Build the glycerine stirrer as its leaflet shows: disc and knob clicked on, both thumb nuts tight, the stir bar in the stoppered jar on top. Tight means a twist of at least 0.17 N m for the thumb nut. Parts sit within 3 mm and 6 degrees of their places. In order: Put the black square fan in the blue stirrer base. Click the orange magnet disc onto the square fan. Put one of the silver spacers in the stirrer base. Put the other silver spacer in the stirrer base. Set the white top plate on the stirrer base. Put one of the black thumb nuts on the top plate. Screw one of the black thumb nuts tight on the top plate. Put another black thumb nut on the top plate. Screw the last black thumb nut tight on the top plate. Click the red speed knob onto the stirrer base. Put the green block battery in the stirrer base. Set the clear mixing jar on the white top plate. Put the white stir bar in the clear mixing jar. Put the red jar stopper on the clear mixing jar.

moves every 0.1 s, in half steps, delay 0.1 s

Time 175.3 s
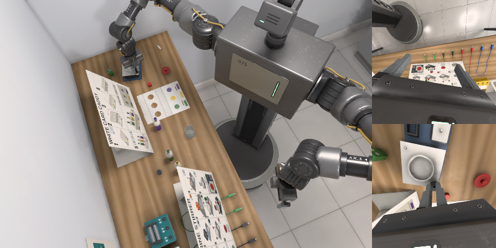C565 R412816483500600500595500530011e446713521 L566754305500600500498500400110e620659292

R503508498499620498500e508518504
R503508498500620500500e508520504
R500508497500618500500
R500508497499618498500
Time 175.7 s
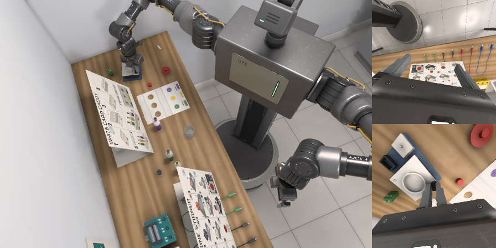C565 R412816483500600500586501450010e448716522 L566754305500600500498500400110e620658292

R500508497497620500500e507518503
R500508497498620501500e511524505
R500508497500622500500e507520503
R500508497499614498500e507518503
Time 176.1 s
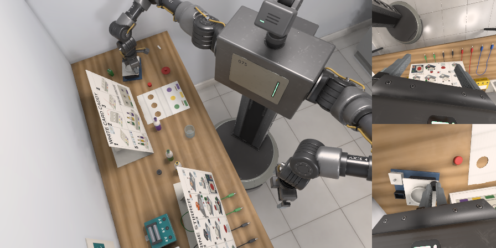C565 R413816483500600500522500402011e449719522 L566754305500600500498500400110e620658292

R499502498499576498500e504506502
R499494498498522501500e497486500
R499494498500460500500
R502496499500412500500
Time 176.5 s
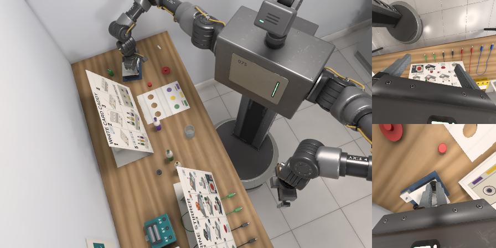C565 R412816483500600500483500402012e449718522 L566754305500600500498500400110e620658292

R502498499500386500500
R500498500498380501500e496488498
R500500500498382501500
R501500502500382500500
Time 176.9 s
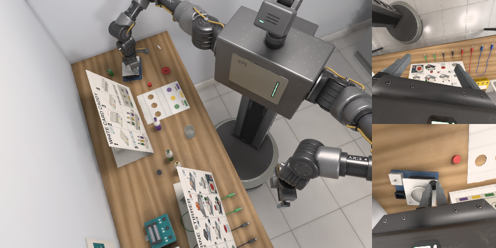C565 R412815483500600500548500412012e448715522 L566754305500600500498500400110e620658292

R500500500501382502500e495488496
R499500498501382502500
R500500500500382500500
R500500500500382500500e495490496
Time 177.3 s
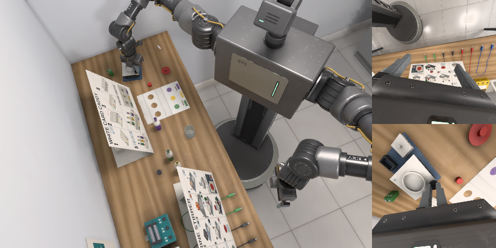C565 R412816483500600500599500486012e446711520 L566754305500600500498500400110e620658292

R500500500500382500500
R500500500500382500500
R500500500500380500500e497488495
R500500500498380501500
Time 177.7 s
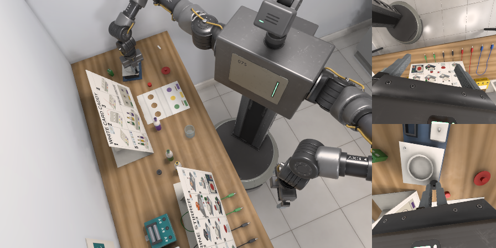C565 R412815483500600500583500556012e445710520 L566754305500600500498500400110e620658292

R500498500498382501500
R501500502501382502500e494490499
R502500499501380502500
R500500500500382500500
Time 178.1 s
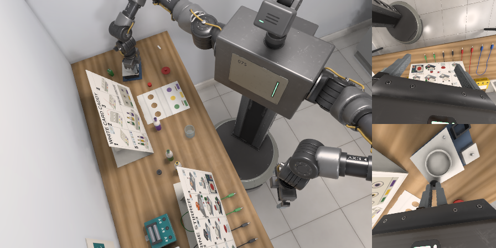C565 R412816483500600500504500600012e444707519 L566754305500600500498500400110e620658292

R500500500500380500500e495492496
R500500500500382500500
R502500499500382500500
R500500500500382500500e495492496
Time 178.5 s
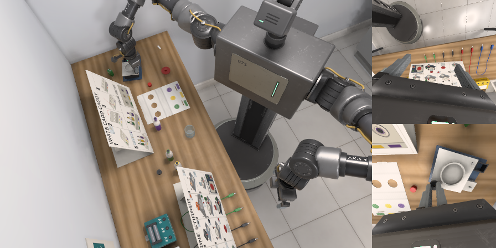C565 R412816483500600500436500577012e443706518 L566754305500600500498500400110e620658292

R500500500498382501500
R500498500498382501500
R501500502500382500500e499496498
R500500500500388500500
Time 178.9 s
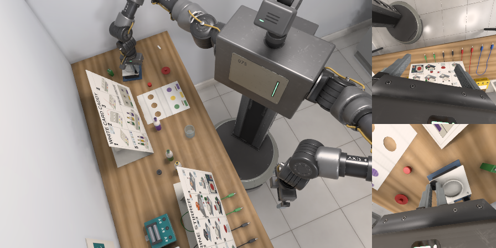C565 R413816483500600499400500505012e442703517 L566754305500600500498500400110e620658292

R500500500500428500500
R500498500500472500500
hold
hold
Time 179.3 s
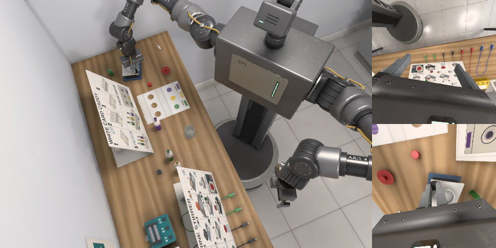C565 R412815483500600499411500454012e442703517 L566754305500600500498500400110e620658292

R500508500
R500514500500508500500
R501512502500546500500
R500510500500588500500
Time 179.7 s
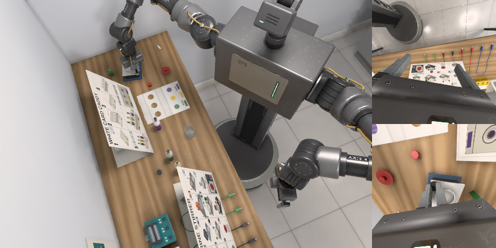C565 R412816483500600500409500458012e441703516 L566754305500600500498500400110e620658292

R500510500500612500500e503514505
R500510500499620498500
R500510500499620498500
R503510500499620498500
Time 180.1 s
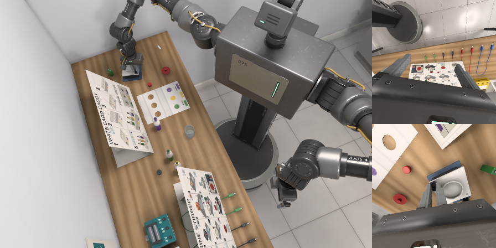C565 R412816483500600500406500533011e442705517 L566754305500600500498500400110e620658292

R503510500500620500500e503512505
R503510500500620500500e506516505
R503510500499620498500e505514504
R502510499499620498500e500512503
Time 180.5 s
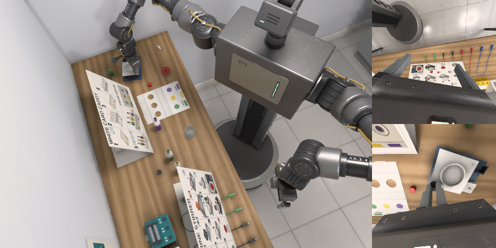C565 R412816483499600500451500587011e443706518 L566754305500600500498500400110e620658292

R502510499499620498500e501512502
R502510499499620498500e501512502
R503510498499620498500e505514504
R503510498499620498500e501514502
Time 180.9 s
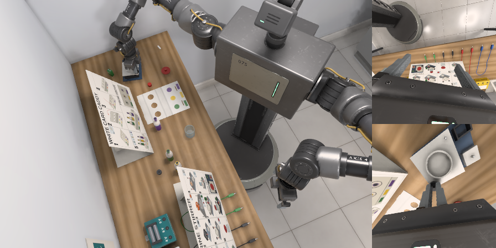C565 R412816483500600500542500591011e444709519 L566754305500600500498500400110e620658292

R503510498499620498500e505514504
R503510498499618498500e505516504
R502508499499620498500
R500508497499620498500
